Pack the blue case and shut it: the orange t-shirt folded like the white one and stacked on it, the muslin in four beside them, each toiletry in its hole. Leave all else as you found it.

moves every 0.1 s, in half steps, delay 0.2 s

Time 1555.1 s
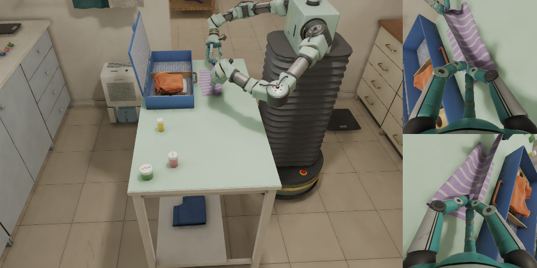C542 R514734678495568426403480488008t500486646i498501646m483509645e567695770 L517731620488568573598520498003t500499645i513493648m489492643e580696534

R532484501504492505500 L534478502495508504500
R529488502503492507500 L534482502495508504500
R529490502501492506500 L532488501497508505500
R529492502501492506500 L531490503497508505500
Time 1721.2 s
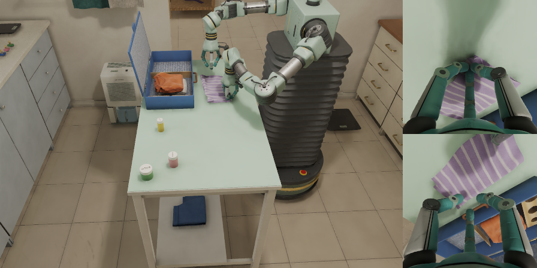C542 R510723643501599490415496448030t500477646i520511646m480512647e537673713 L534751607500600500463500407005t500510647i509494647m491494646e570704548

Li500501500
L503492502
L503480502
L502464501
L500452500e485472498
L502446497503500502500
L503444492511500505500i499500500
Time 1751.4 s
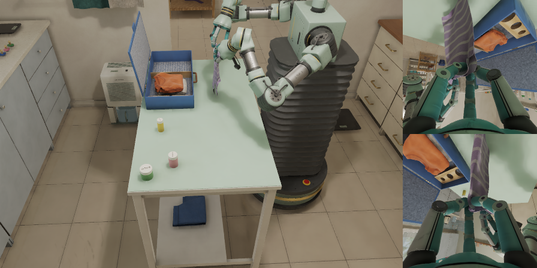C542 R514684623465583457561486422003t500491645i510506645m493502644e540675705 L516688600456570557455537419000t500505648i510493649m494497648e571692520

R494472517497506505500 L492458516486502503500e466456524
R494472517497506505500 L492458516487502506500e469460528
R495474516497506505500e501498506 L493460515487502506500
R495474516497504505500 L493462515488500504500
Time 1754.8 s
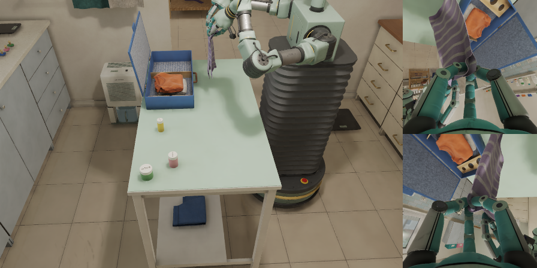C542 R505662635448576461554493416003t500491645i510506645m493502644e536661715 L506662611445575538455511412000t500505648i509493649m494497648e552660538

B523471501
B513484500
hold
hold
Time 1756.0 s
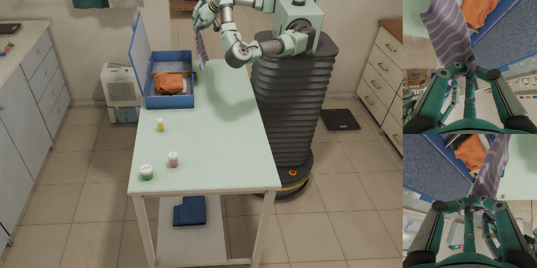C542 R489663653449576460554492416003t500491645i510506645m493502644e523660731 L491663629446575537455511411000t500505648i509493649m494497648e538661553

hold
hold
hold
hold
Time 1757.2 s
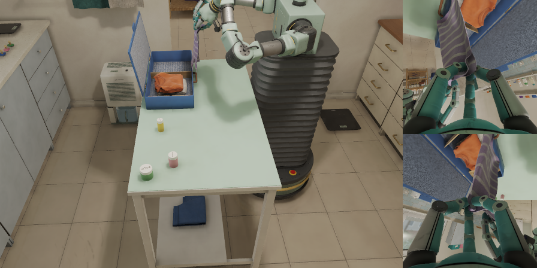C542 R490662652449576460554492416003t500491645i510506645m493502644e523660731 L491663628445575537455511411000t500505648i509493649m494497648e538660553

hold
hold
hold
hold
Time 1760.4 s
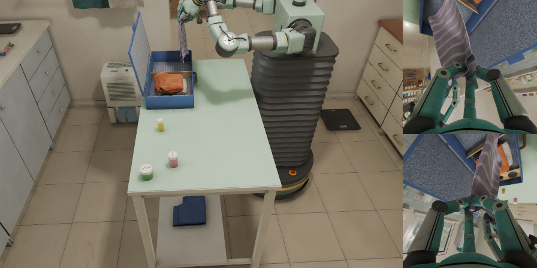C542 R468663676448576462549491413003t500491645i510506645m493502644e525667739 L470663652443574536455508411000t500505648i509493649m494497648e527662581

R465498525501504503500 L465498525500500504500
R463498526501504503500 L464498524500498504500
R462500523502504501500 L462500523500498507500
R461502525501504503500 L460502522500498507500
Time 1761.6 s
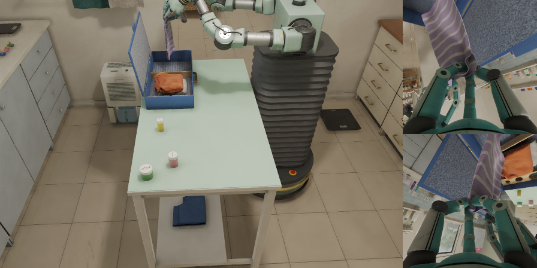C542 R448665688444575466544492411003t500491645i510506645m493502644e524670735 L449665665436569534456504410000t500505648i509492649m494497648e525662600

R473508509501504503500 L474508507
R477510507501504503500 L475510506501498506500
R480510506 L481512504
R481512504503502502500 L482514503500498504500
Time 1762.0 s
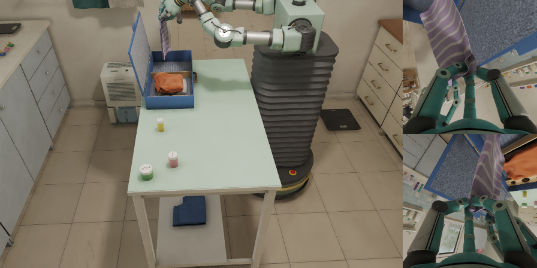C542 R442667691442575467543493410003t500491645i510506645m493502644e523670733 L443667668434567534456503410000t500505648i509492649m494497648e525663604

R483516504 L485516502
R486520503503502502500 L486520500
R487524501 L488522500
R490524501 L490524501
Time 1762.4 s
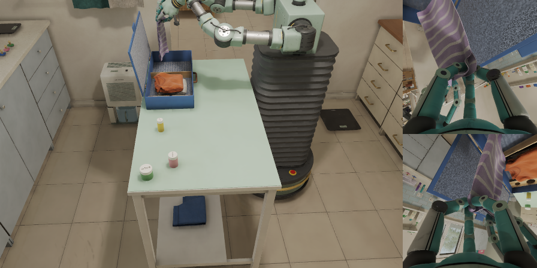C542 R438669692441574468541494409003t500491645i510506645m493502644e523670731 L439669669432566534457502410000t500505648i509492649m494497648e525663606

R491526499 L493526500
R493526500501500503500 L493526500501500503500
R493526500 L494526499
R494524499 L495524497
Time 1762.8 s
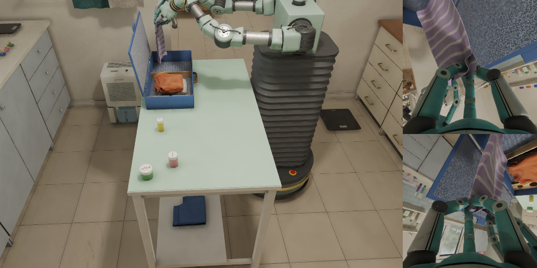C542 R436673693441574469541495409003t500491645i510506645m493502644e523672731 L437673669432565534457502410000t500505648i509492649m494497648e525665608

R496522500 L497522498
R498520496502502501500 L498522496
R501512498 L499514497
hold
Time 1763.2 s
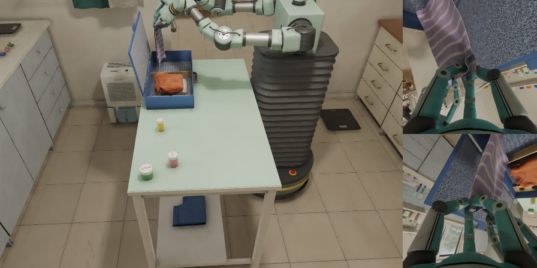C542 R434678693440574469541495409003t500491645i510506645m493502644e523675731 L435678669432565534457502410000t500505648i509492649m494497648e526668608

hold
hold
hold
hold
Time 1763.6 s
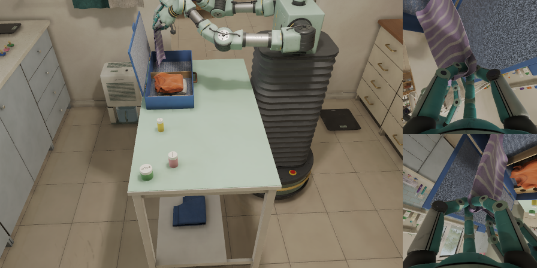C542 R433680693440574470540496409003t500491645i510506645m493502644e523677731 L434680670432565534457502410000t500505648i509492649m494497648e526669608

R505496496 L506496494
R504496493 L507496493
hold
hold
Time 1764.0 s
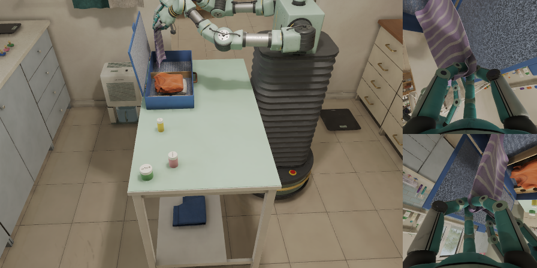C542 R433680693440574470540496409003t500491645i510506645m493502644e523677731 L434680670432565534457502410000t500505648i509492649m494497648e526669608

L505496496
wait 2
R501498498500498500500 L504496498500498500500
R497498498
R495496497498496499500 L504496498499496502500
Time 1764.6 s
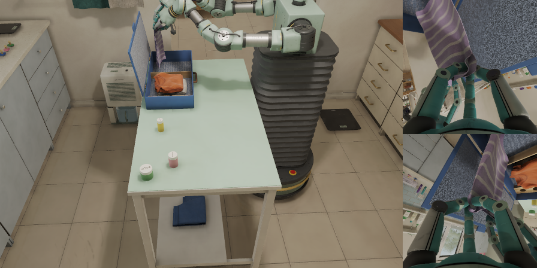C542 R433680693440574470540496409003t500491645i510506645m493502644e523676731 L435680669432565534457502410000t500505648i509492649m494497648e526669607

R492496497 L502498497
R492496497500496500500 L502498497499496502500
R492498497500496500500 L502498497498496499500
R492498497500496500500 L502498497498496499500
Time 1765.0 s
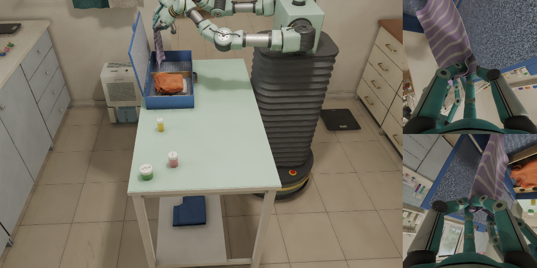C542 R432680692441574469542495409003t500491645i510506645m493502644e523675730 L434680669431564532458501409000t500505648i509492649m494497648e526669608

R492500497500496500500 L504496498498496499500
R494500499500496500500 L504498498499494502500
R495500497498494499500 L504498498499494502500
R495500497497494501500 L502500497499494502500
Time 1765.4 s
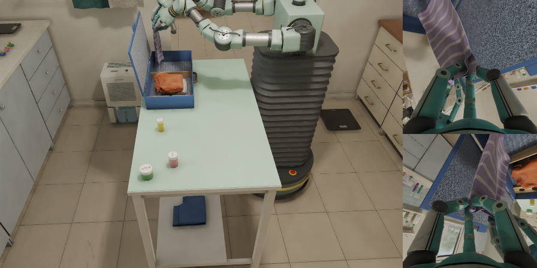C542 R430680692441574467544495410003t500491645i510506645m493502644e522674728 L434680669430565530460501408000t500505648i509492649m494497648e526668609

R495502497497494501500 L501500498500494500500
R494502499500494500500 L501500498500494500500
R494504499500494500500 L503500499500494500500
R497504498500494500500 L504502498497494501500
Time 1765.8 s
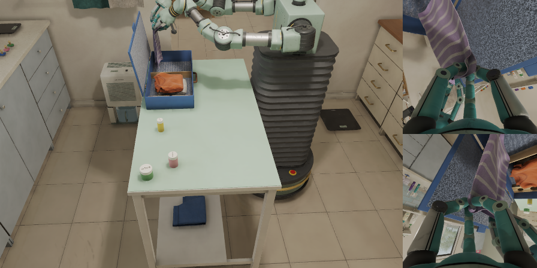C542 R428681692443574464547494412003t500491645i510506645m493502644e522673727 L434681669429565528463500407000t500505648i509492649m494497648e526668610

R499506497498494499500 L504502498497494501500
R499506497498494499500 L504504498497494501500
R499506497498494499500 L504502498500494500500
R501508498500494500500 L504504498500494500500
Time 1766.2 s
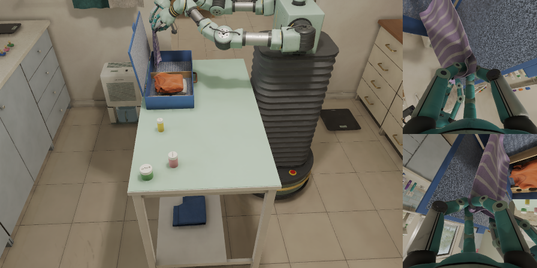C542 R427682692444574462550493414003t500491645i510506645m493502644e522671726 L433682669428565525467499406000t500505648i509492649m494497648e526668611

R501508498500492500500 L505504496500492500500
R503508499498492499500 L507506497497492501500
R503508499498492499500 L506506499497492501500
R506508499498494499500 L506506499497492501500
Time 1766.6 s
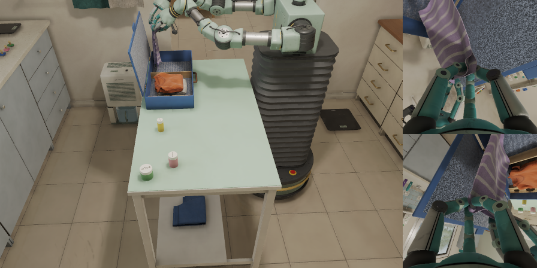C542 R426684692446574459553492416003t500491645i510506645m493502644e522670725 L433683669427565522470499405000t500505648i509492649m494497648e526669612

R506510499498496499500 L506506499
R510512499 L506506499499492502500
R513516499499502497500 L504506498499492502500
R517518499499502497500 L504506498500492500500
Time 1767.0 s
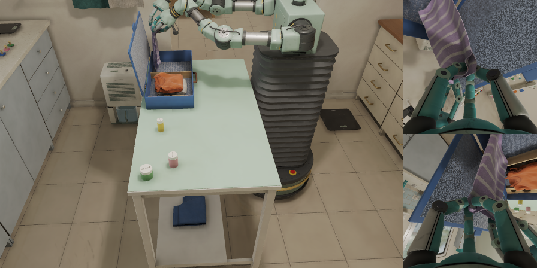C542 R426686692449574456557491418003t500491645i510506645m493501644e521670725 L433684669426565518474497403000t500505648i509493649m494497648e526669614

R520520498498504496500 L505508496498494499500
R522516499498504496500 L508510495
R522514499498506496500 L511514497
R522510499499506497500 L514516497501500498500
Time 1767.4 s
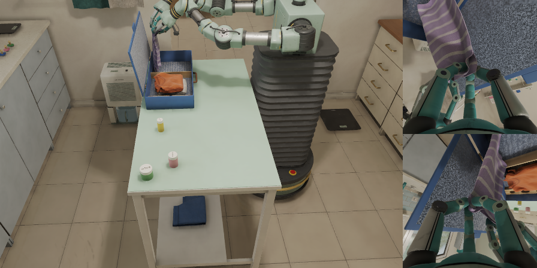C542 R428689692449574456556490418003t500491645i510506645m493501644e522674726 L433686669426565514478497402000t500505648i509493649m494497648e527670615

R524508499499506497500 L517518496
R526506500499506497500 L518518497
R528504501499508497500 L520516498501500498500
R528504501499508497500 L520512498501502498500
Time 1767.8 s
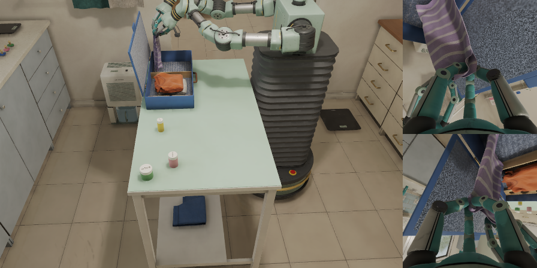C542 R430692692449575457553488416003t500491645i510506645m493501644e523678729 L434689669426566514479497402000t500505648i509493649m494497648e527672614

R528504501499508497500 L520510498502504497500
R526504500499508497500 L521506497504506498500
R525504497499508497500 L521506497502508497500
R524504499499506497500 L522506495502508497500
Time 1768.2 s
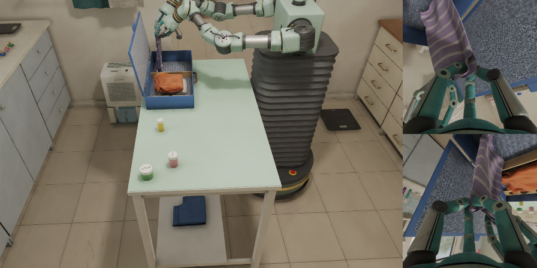C542 R434693693448575459549487414003t500491645i510506645m493501644e525683732 L437692669427566515478497403000t500505648i509493649m494497648e527675612

R522506499499506497500 L523506498502508497500
R521506501499506497500 L523504498504506498500
R520504498499506497500 L521504497504506498500
R520504498499506497500 L521506497502506497500
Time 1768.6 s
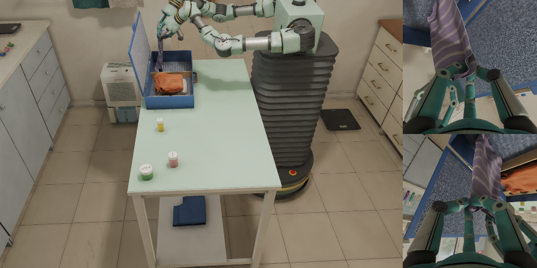C542 R438695693448576461545485412003t500491645i510506645m493501644e526686734 L440693669429568519473499404000t500505648i509493649m494497648e527678609

R518506497499506497500 L518506497
R517506499499506497500 L518506497501506498500
R516506501499506497500 L517506499501504498500
R516504501499506497500 L517508496502506497500
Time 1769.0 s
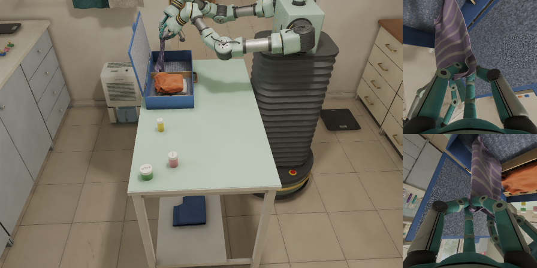C542 R440696693448577462542484410003t500491645i510506645m493501644e527688736 L442694669430568522470501404000t500505648i509493649m494497648e527680607

R516506501499506497500 L515508498
R515504498499506497500 L515508495500504496500
R515506498499506497500 L515508498499504497500
R513504499499504497500 L515508498499504497500
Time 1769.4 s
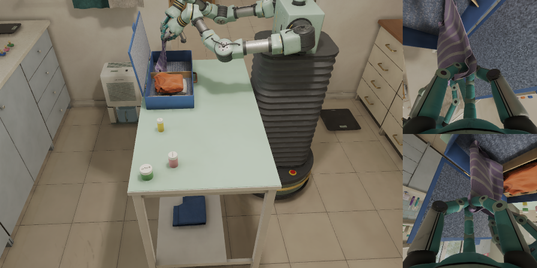C542 R442697693448577464538483409003t500491645i510506645m493501644e528689737 L445696669432569525468502405000t500505648i509492649m494497648e527682605

R513504499499504497500 L515508498501504498500
R512504500499504497500e500508493 L513506499501504498500
R513504499499504497500 L511506497501504498500
R511502497499504497500 L511504497501504498500
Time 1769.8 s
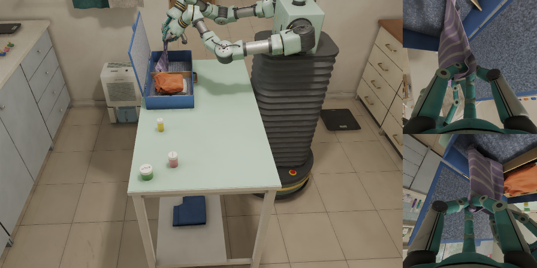C542 R444699693448578465536482408003t500491645i510506645m493501644e529691738 L447698669434570526466502406000t500505648i509492649m494497648e527683604

R510502499 L511506497
R508502498499504497500 L511506497501502498500
R508502498 L511506497501502498500
R507500500
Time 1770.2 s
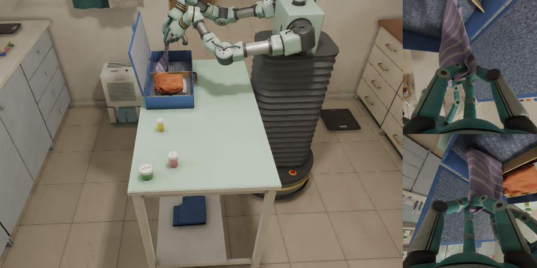C542 R445700693448578465533481408003t500491645i510506645m493501644e529692738 L448699669435571528464503407000t500505648i509492649m494497648e528685603

hold
hold
R504496498
hold
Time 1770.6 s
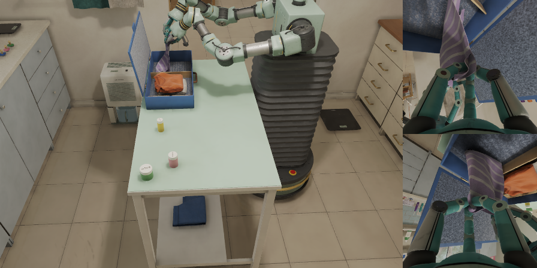C542 R446701693449579466532480407003t500491645i510506645m493501644e530693738 L449701669436571529463504407000t500505648i509493649m494497648e528686602

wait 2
R504492498 L504492498
R503486499502498501500 L504486498
R503480499 L504480498501502498500
R504478500502496501500 L506478499
R506476499502496501500 L506478499
R506476499503494502500 L506476499499500497500
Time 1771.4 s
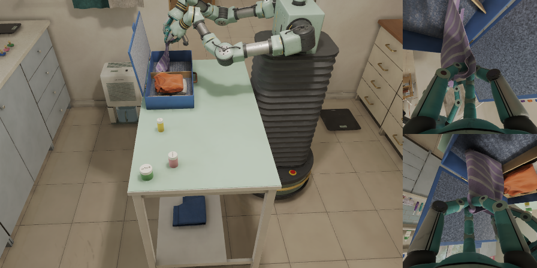C542 R446699693449579466532481407003t500491645i510506645m493501644e529692738 L449699669436571529463504407000t500505648i509493649m494497648e528685602

R506474499503494502500 L506474499
R507472500503494502500 L507472497
R508472498503494499500 L508472498501500498500
R510472499503494499500 L508472498
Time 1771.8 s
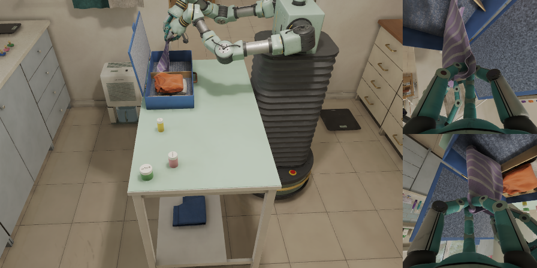C542 R446696693449579465535483408003t500491645i510506645m493501644e529689738 L449696670437572529462504407000t500505648i509493649m494497648e527682603

R510470499503494499500 L510472499502500497500
R512470500503494502500 L510472499
R514470500503492502500 L513470499500502496500
R517470499502492501500 L515470498500504496500
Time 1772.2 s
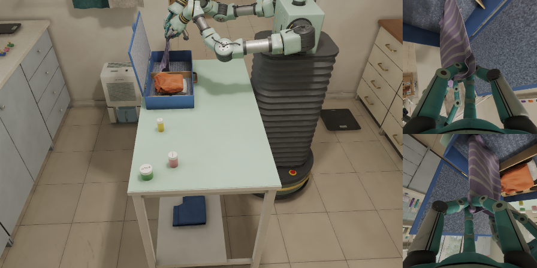C542 R447692693450579465538484409003t500491645i510506645m493501644e528686739 L450692670438573529462505407000t500505648i509493649m494497648e527680603

R519468500502492501500 L518468497
R523468500503494499500 L520470498502502497500
R526470500503494499500 L523470498503502495500
R528472501503494499500 L526472500501502494500
